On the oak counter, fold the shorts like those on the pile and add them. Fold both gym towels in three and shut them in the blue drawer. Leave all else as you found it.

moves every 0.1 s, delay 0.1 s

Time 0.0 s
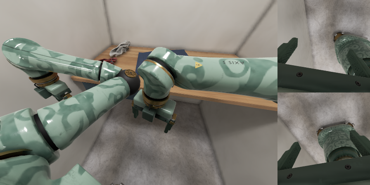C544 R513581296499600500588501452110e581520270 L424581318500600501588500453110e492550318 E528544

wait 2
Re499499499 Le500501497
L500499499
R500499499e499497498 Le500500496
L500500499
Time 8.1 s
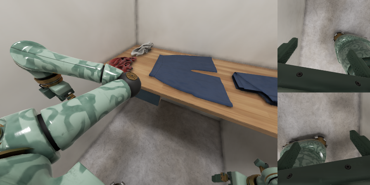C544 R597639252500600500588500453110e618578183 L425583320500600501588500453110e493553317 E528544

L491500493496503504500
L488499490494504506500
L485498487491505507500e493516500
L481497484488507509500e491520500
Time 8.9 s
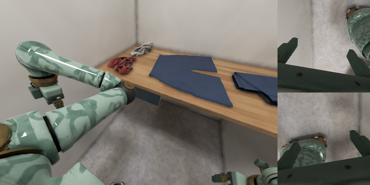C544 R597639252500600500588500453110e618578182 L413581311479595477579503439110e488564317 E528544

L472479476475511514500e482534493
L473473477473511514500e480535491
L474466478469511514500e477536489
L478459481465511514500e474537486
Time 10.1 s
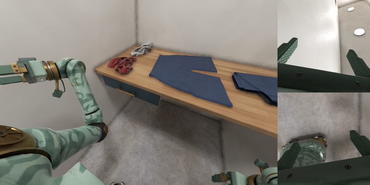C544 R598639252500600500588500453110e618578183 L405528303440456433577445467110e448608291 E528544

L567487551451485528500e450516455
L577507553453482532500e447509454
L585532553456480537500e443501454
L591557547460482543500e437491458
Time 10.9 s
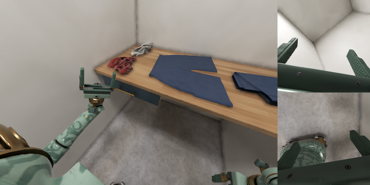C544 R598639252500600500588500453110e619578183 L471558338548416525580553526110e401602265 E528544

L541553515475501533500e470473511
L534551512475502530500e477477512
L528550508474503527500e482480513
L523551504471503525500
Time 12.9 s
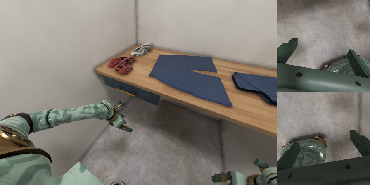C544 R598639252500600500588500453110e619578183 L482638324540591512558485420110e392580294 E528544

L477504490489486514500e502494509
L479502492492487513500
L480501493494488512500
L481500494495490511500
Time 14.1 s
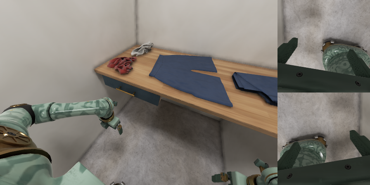C544 R598639252500600500588500453110e619578183 L463639318501600500588500452110e393575299 E528544

hold
hold
E495499
E474493
E442484
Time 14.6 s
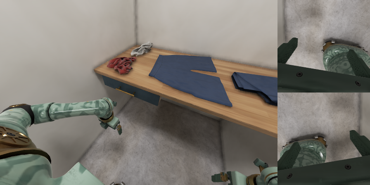C544 R597639254500600500589500455110e620578185 L460639317500600500589500455110e391575297 E527544

E409475
E389470
E388470
E407475
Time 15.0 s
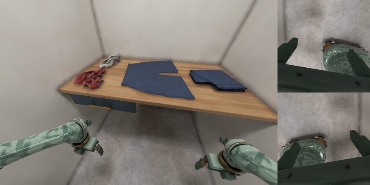C537 R581641289500600500600500494110e629580235 L431641292500600500600500494110e375577246 E503538

E441484
hold
hold
hold
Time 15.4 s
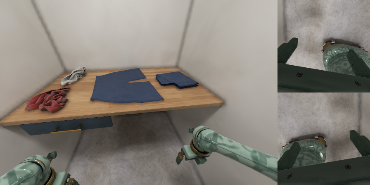C534 R568642302500600500599500514110e626581259 L420642276500600500599500514110e374578220 E492534

hold
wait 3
R500497500 L500497500
R500494500e501492501 L500494500e499492502
R500489500e501486501 L500490500e500487501
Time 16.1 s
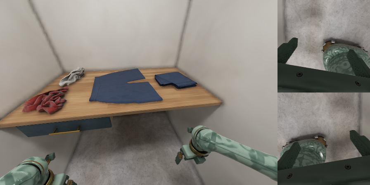C534 R567642303500600500599500514110e626580260 L420642275500600500599500514110e374577219 E491534

R500485500e500482499 L500486500e501484500
R500482499e499481498 L501482499e502482499
R500479500501500500500e499478498 L500479500e502479498
R500476500e499476498 L500476500e502477498
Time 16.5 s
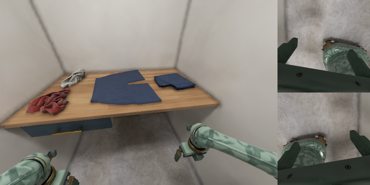C534 R567642307500600500599500514110e625579263 L419642279500600501599500514110e374576223 E491534

R500473499e500474499 L500473499e501475498
R500473499e500474499 L500473499e501476498
R500475500e499476499 L500475500e501477498
R500477500e498478498 L500477500e502479498
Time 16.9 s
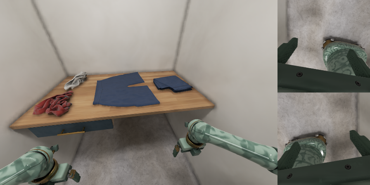C534 R566641312500600501599500514110e624578268 L418641284500600500599500514110e374576227 E491534

R500478500e498478497 L500478500e502479498
R500478500e498478497 L501478500e502479497
R500477499e498477497 L501478500e502478497
R500477499e498477497 L500477499e502477497
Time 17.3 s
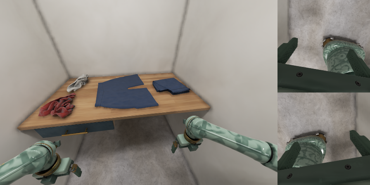C534 R566641316500600501599500514110e623579271 L418641288500600500599500514110e374578231 E491534

R500479500e498478497 L500478499e502478497
R500478500e498477498 L500478500e502478498
R500478499e499477498 L500479500e502479498
R500479500e499478498 L500479500e502479498
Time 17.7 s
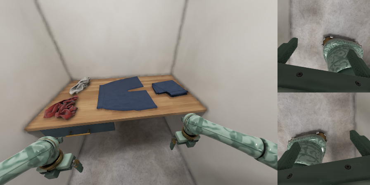C534 R565641321500600501599500514110e621578275 L417641293500600500599500514110e375577234 E491534

R500480500e498479498 L500479499e502479498
R500478500e498478498 L500478500e502478498
R500477499e498478498 L500478500e502478498
R500478499e498478498 L500479500e502479498
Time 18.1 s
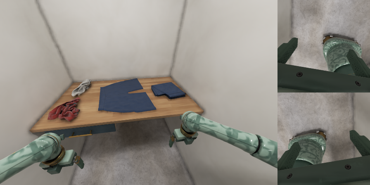C534 R564641324500600501599500514110e620578277 L417641297500600500599500514110e375577237 E491534

R500479500e498478498 L500478499e502478498
R500477500e498477498 L500477499e502477498
R500476499e499476498 L501477500e502476499
R500477499e499476499 L501477500e502477499
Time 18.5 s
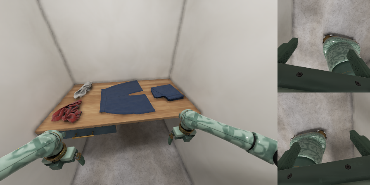C534 R564642327500600501599500514110e619577280 L416642300500600500599500514110e376577240 E491534

R500479500e498478499 L500479500e502478498
R500478500e498477499 L500478499e501477498
R500478500e499477499 L500478499e501477499
R500479500e499478499 L500479500e501478499
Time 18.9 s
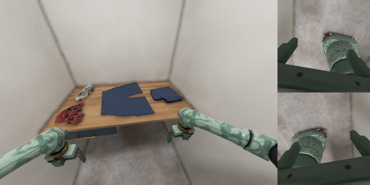C534 R563642330500600501599500514110e618578282 L416642302500600500599500514110e376578242 E491534

R500480500e498479499 L500481500e502480499
R500478500e499478499 L500478500e501478499
R500479499e499478499 L500478499e501478499
R500480499499500500500e499478499 L500479500e501478499
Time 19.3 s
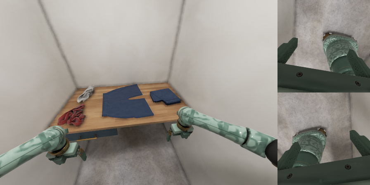C534 R563642332500600501599500514110e617577284 L415642305500600500599500514110e376576244 E491534

R500479500e499477500 L500479500e501478500
R500479500e499478499 L500480500e501478500
R500481500e499479498 L500482500e502479500
R500486499e498481498 L500485499e502481500
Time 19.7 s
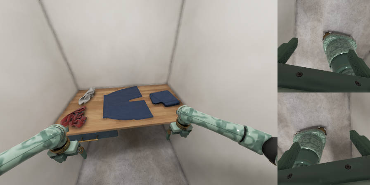C534 R563642334500600500599500514110e616578285 L415642306500600500599500514110e376577246 E491534

R500490499e499485499 L500490499e501486500
R500494499e500491500 L500494499e500491500
hold
hold
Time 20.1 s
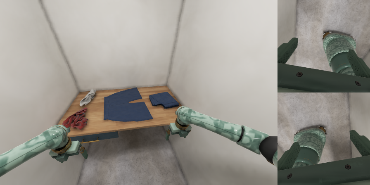C534 R563645335500600500599500514110e615578286 L415645307500600500599500514110e376578247 E491534

hold
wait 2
L500499500 E501503
E505521
E514551
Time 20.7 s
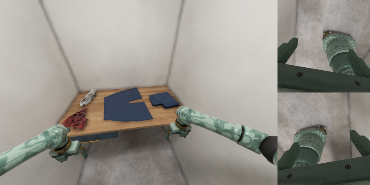C534 R563644335500600500599500514110e615578286 L415644308500600500599500514110e376577247 E491534

E522583
E528602
E527600
E521578
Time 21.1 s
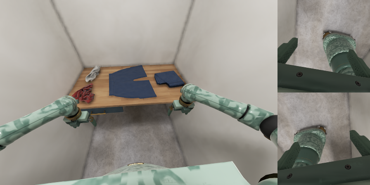C553 R571639333500600500600500506110e620572281 L422639319500600500600500506110e378572261 E497554

hold
hold
hold
hold
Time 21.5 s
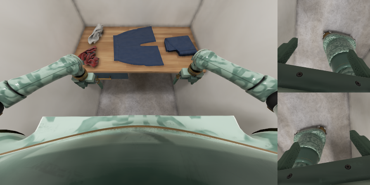C565 R576636333500600500600500501110e622569278 L426636326500600500600500501110e380569271 E500566

hold
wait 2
E500493
E500472
E500444
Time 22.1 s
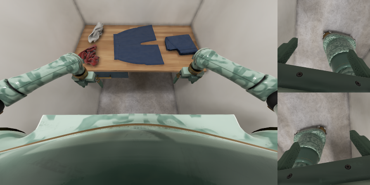C564 R577636332500600500600500501110e622570277 L427636326500600500600500500110e380569271 E500564

E500425
E500427
E500450
hold
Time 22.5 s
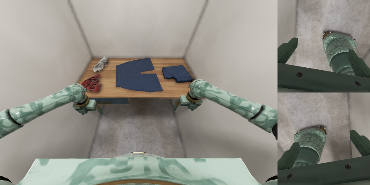C549 R577640328500600500600500500110e622573272 L427640322500600500600500500110e380573268 E500549

hold
hold
hold
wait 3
B502500500
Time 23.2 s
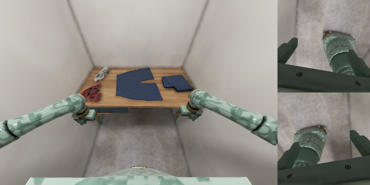C545 R577641327500600500600500500110e622574272 L427641321500600500600500500110e380574267 E500546

B506500500
B511500500
B515500500
B518500500
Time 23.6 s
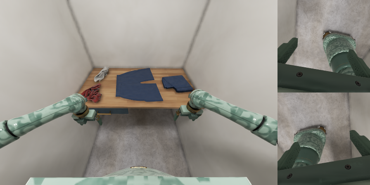C545 R577641327500600500600500500110e622574272 L427641322500600501600500500110e380574267 E500546

B521500500
B524500499
B527500499
B529500500
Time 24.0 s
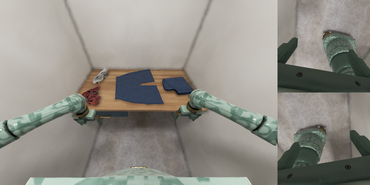C545 R577641327500600500600500500110e622574272 L427641322500600501600500500110e380574267 E500546

B530500500
B531500500
B531500499
B531500500
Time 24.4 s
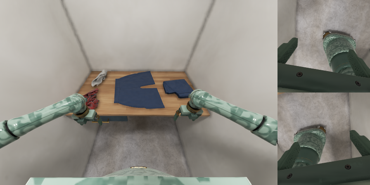C545 R577641327500600500600500500110e622574272 L427641321500600500600500500110e380574267 E500546

B530500500
B529500500
B527500499
B524500499
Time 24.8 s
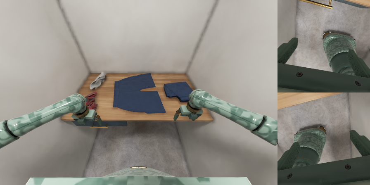C545 R577641327500600500600500500110e622574272 L427641321500600500600500500110e380574267 E500546

B521500500
B518500500
B514500500
B509500500
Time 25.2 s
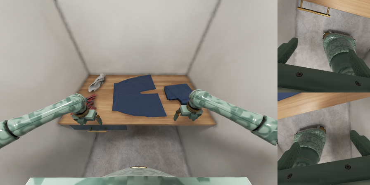C545 R577641327500600500600500500110e622574271 L427641321500600500600500500110e380574266 E500546

B505500500
hold
hold
hold
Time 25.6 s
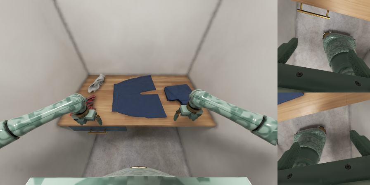C545 R577641327500600500600500500110e622574272 L427641321500600500600500500110e380574267 E500546

hold
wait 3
R500499500e502502501 L500499500e499502501
Re502504501 Le498504501
R500499499e503506501 Le497506501
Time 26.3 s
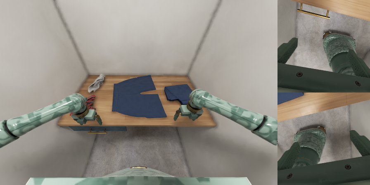C545 R577639327500600500600500500110e623574272 L427639321500600500600500500110e380573267 E500546

Re503506501 L500498500e497505502
Re504507502 Le497507502
Re504507503 Le496508502
Re504508503 Le496509503
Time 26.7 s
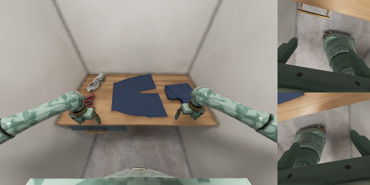C545 R577633326500600500600500500110e624571271 L427633320500600501600500500110e378571267 E500546

Re504509503 Le496509503
Re504510503 Le496510503
Re504511503 L500499500e496511504
R500499499e504511504 Le496511504
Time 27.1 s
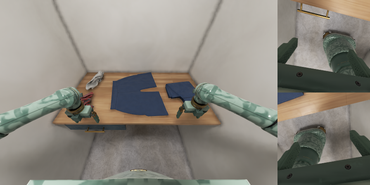C545 R577626324500600500600500500110e626567271 L427626319500600501600500500110e376567266 E500546

Re504511504 Le496511504
Re504510504 Le496510504
Re504510505 Le496510504
Re504511505 Le496511505
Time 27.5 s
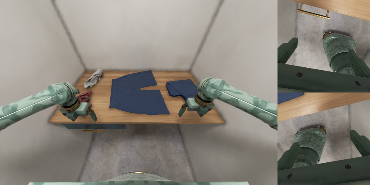C545 R577617322500600500600500500110e628563270 L427617316500600501600500500110e375563266 E500546

Re504512505 Le496512505
Re504512505 Le497512505
R500500499e503511505 Le497511505
Re503510505 Le497511505
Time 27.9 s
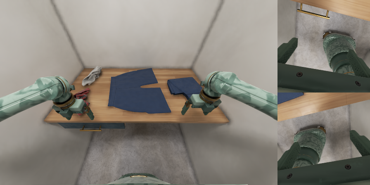C545 R577608320500600501600500500110e629558269 L427608314500600501600500500110e374558264 E500546

Re503510505 Le497511505
Re503511505 Le497511506
R501500499e503511506 Le498512506
Re503511506 Le498512506
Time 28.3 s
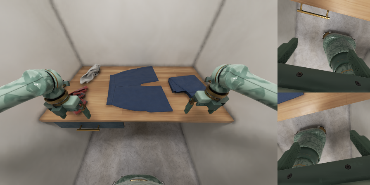C545 R577598316500600501600500500110e631554268 L427598310500600501600500500110e372554264 E500546

Re502511507 L500500500e498511506
R500500500e502511507 Le498511506
Re501509506 Le499509505
R500501500e501507505 L500501500e499507504
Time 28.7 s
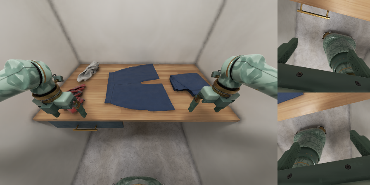C545 R577590313499600501600501500110e632549267 L427590307500600501600500500110e371549262 E500546

Re501505504 Le499506503
R500501499
Re500503502 Le500504502
hold
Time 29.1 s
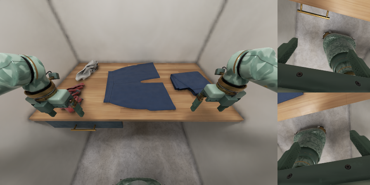C545 R577587311499600501600501500110e632548266 L427587306500600501600500500110e371548262 E500546

L500501499
hold
hold
hold
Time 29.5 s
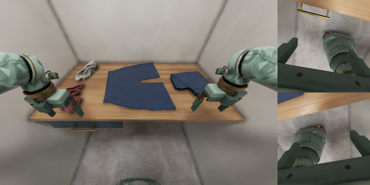C545 R577586311499600501600501500110e632548267 L427586305500600501600500500110e371548262 E500546

hold
R494501506502500500460 L506501514502500500460
R488502513504500500460 L513502528504499500460
R484505519505500500460 L518505537506498501460
R483507521506500500480 L518507539507498501476
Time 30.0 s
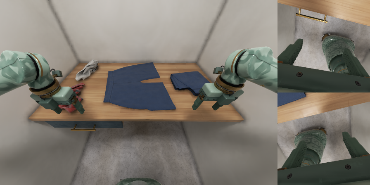C545 R575586314500600503600500500070e631549269 L430586311500600503600500501074e373550267 E500546

R481510522508500500500 L519511542508498500500
R480514523509500500500 L520515544508497500500e525523527
R480519526509500500500 L521520547509497500500e527528525
R480523527510500500500 L520524547510497500500e528530520
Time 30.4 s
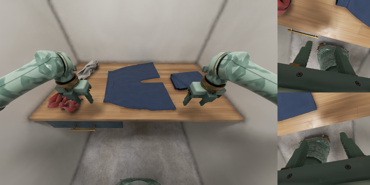C545 R566591324500599515600500500050e623556278 L439591331499599514600501505050e386559281 E500546

R481526527511499500500 L517527545511497501500e528531514
R483528525511500500500 L514528540512496501500
R485529523510500500500 L512529536511497500500
R488529521508500500500e485529499 L509529531509498500500
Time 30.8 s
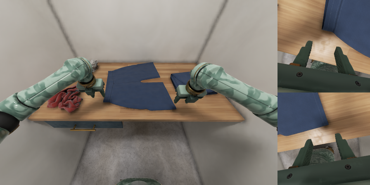C545 R559601334500596527600500500050e618564281 L445601347497597526600501509050e394568286 E500546

R490529517505500500500 L507530524506498500500
R493529513 L505530518503499500500
R494529511 L503531514
R496527510 L501528511
